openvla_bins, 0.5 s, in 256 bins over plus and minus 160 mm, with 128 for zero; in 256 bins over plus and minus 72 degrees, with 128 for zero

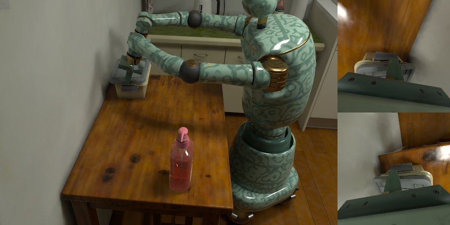R -183 -301 1605, -30 72 63, 95 29 13, 0. L -197 -145 1412, -30 74 60, -95 -27 -15, 0. Base. Camera 1618, 1 -80 -60

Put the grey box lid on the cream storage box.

133 133 135 124 128 129 0 133 127 130 124 128 128 0 128 128 128
